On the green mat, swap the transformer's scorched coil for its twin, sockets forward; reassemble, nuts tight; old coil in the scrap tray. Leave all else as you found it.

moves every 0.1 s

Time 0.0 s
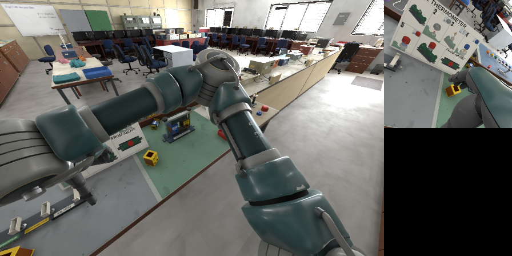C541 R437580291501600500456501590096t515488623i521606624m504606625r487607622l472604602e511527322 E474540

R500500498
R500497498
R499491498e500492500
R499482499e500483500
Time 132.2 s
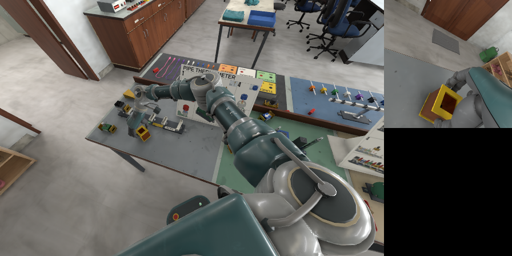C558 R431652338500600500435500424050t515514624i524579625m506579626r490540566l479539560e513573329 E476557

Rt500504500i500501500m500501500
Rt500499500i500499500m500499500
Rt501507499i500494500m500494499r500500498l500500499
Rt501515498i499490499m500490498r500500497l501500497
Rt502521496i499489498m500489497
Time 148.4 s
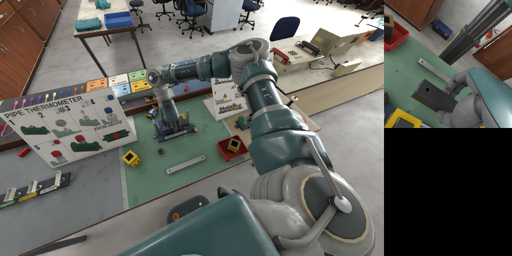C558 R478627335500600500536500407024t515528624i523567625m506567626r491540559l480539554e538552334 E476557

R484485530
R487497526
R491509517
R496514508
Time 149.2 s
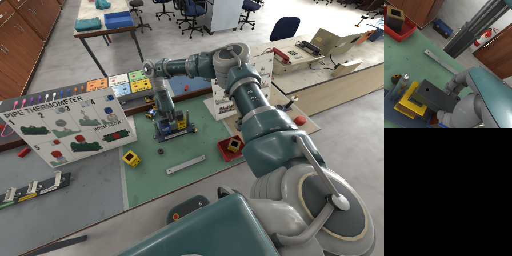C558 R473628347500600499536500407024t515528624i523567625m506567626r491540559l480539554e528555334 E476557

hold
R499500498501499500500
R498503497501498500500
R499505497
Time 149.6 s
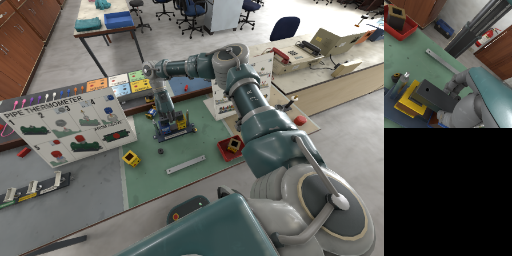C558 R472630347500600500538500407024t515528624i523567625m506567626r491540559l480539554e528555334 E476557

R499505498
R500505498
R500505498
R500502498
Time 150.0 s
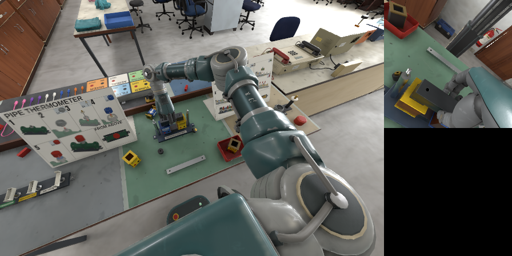C558 R472633347500600500538500408024t515528624i523567625m506567625r491540559l480539554e527557334 E476557

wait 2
R500501498t501515496i499492498m500492497l500499500
R500500498t500499500i500499500m500499500l500500501
Ri500501500m500501500l500501500
R500497499t500499500i500502500m500502500l500501500
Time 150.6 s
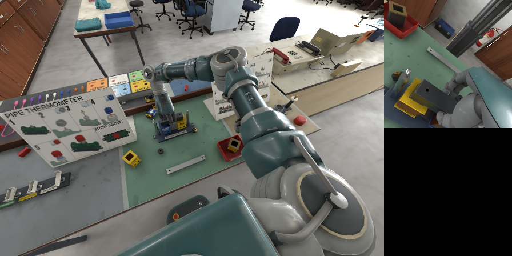C558 R472633347500600500538500408027t515525624i523567625m506567626r491541559l479539555e527557334 E476557

R499489499t500499500i500503500m500502500
R500479498t500498500i500503500m500503500
R501473494t500493500i500507500m500506500r500500502l500500502
R504473489t500495500i500505500r500498503
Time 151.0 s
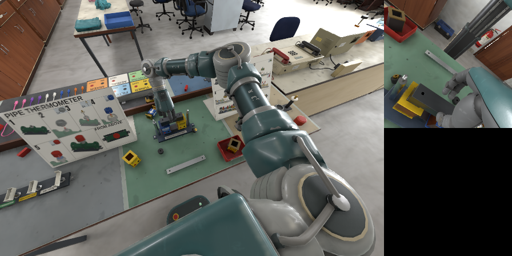C558 R473626347500600500538500407034t515522624i523572625m506571626r491541559l479539555e529554334 E476557

R508483477i500502500r500498503e516486501
R512494466r500499503l500500502e521490501
R516507457e525496500
R517515454r500500502l500500502
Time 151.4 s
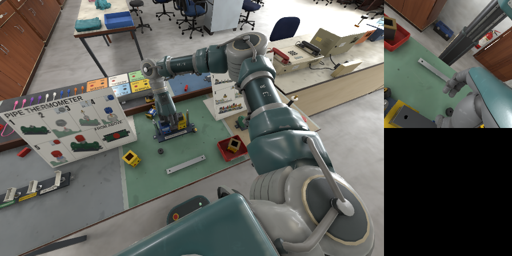C558 R477622335500600501538501408040t515519624i523574625m506575626r491539563l479539557e537549335 E476557

R517522453
R516524454m500499499r500500502l500500502
R516527455
R516529456r499501501
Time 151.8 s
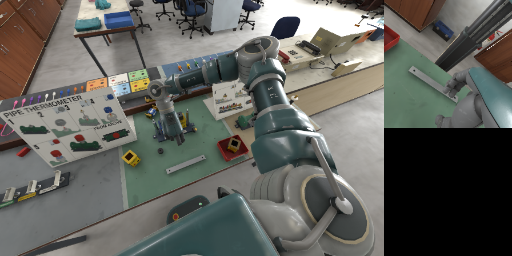C558 R484631317500600501538500408040t515519624i523574625m506574625r491539565l478539559e545552334 E476557

R515531458r499501501
R515533460499501500500
R512531466
R510529473
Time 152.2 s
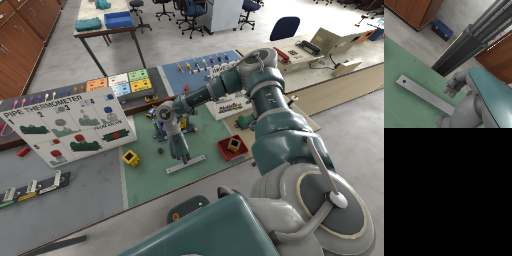C558 R490644302500600500537500407040t515519624i523574625m506574625r490540566l478539560e548559334 E476557

R506525482
R504520489
R501511494
R500504497
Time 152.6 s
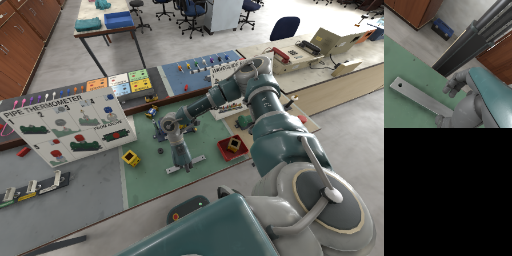C558 R492652297500600500537500407040t515519624i523574625m506574625r490540566l478539560e547564333 E476557

hold
hold
R500506500501499500500
R501513500
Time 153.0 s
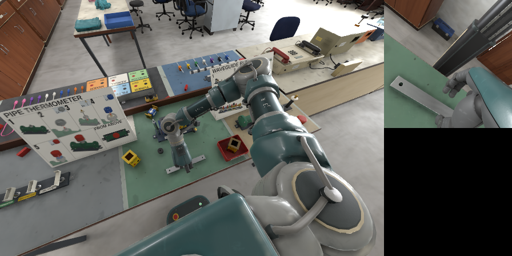C558 R492654297500600500538500407040t515519624i523574625m506574625r490540566l478539560e547564333 E476557

R501516499
R500515499e494506499
R499512499
R499510499
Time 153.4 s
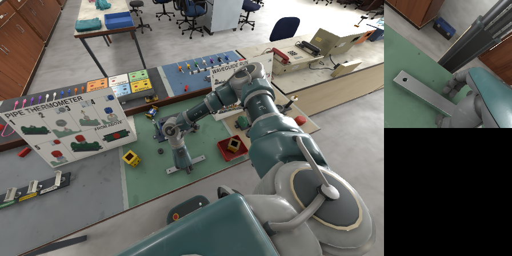C558 R492661297500600500538500407040t515519624i523574625m506574625r490540566l478539560e545568333 E476557

hold
R500502499
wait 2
Rt500505500i500496500m500496500
hold
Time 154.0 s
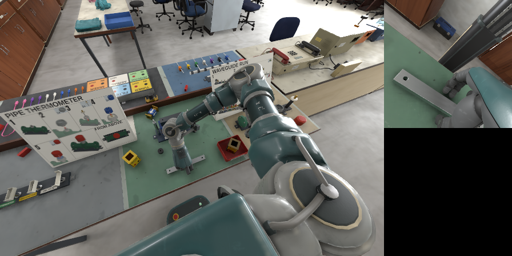C558 R493662297500600500538500407039t515520624i523574625m506573625r490540566l478539560e545569333 E476557

Rt500505500m500496500
Rt500505500i500495500m500496500
Rt500505500m500496500
Rt500505500i500495500m500496500
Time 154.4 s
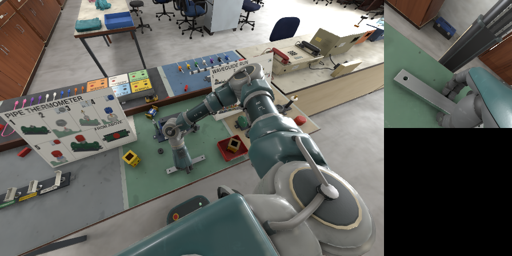C558 R492662297500600500538500407028t515525625i524569625m506567625r490540566l478539560e545569333 E476557

Rt500505500i500495500m500496501
Rt500506500i500495500m500496501
Ri500495500m500501500
Rt500502500i500495500
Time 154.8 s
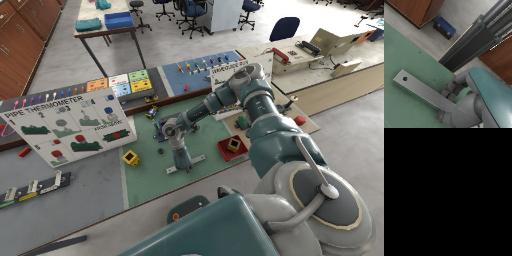C558 R492662297500600500538501407022t515528625i524564626m506565626r490540566l478539560e545569333 E476557

Rt500507498i500498499m500496499
Rt501515496i499494498m500491498r500501498l501501498
Rt502523492i498490496m499488496r500500497
Rt502523492i498489497l501501497
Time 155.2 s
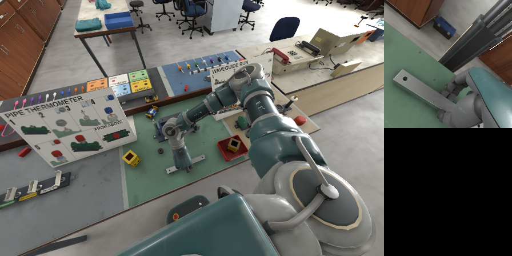C558 R492662297500600500538501407019t515529625i524563625m507563625r490540564l479540558e545569333 E476557

Rt502523492m499489496r500500497
Ri499489497r500500497l501500498
Rr500500497l500500498
Rr500500497l500500498
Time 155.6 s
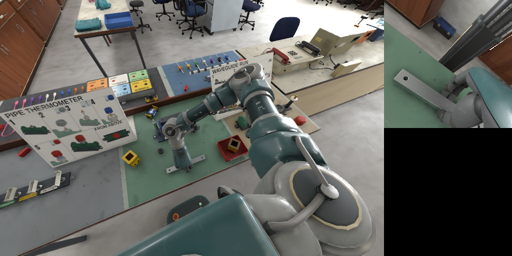C558 R492662297500600500538501407019t515529625i524563625m506563625r490540561l479540556e545569333 E476557

hold
Rr500501498l502498499
Ri499492497
hold
Rr500500499
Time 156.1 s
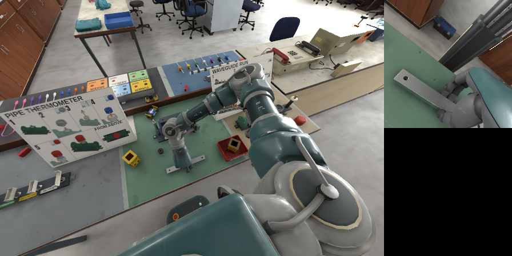C558 R492662297500600500538501407019t515530625i524563625m506563625r490541558l480538554e545569333 E476557

Rt502520494
Rm500492497
hold
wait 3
R500494498
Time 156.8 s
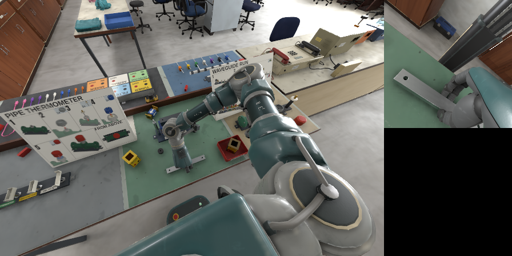C558 R492662297500600500538501407019t515529625i524563625m506563625r490540558l480538554e545569333 E476557

R500487499
R499479501
R497473504
R494466512
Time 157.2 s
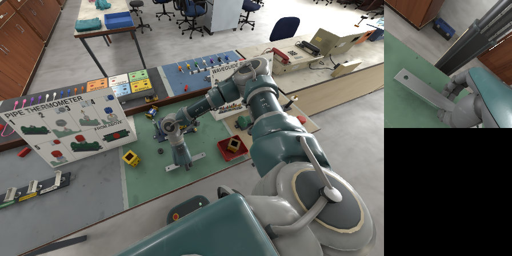C558 R492653298500600500538500407019t515530625i524563625m506563626r490540558l480538554e547565333 E476557

R490460521
R487459530
R485460535
R484462538
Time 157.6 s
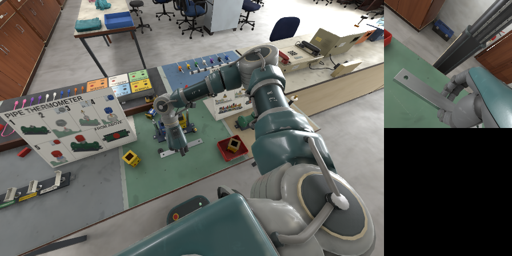C558 R487637311500600500538500407019t515530625i524563625m506563626r490540558l480538554e547556334 E476557

R484464539
R483467541
R482469542500501499500
R482472543e478488501
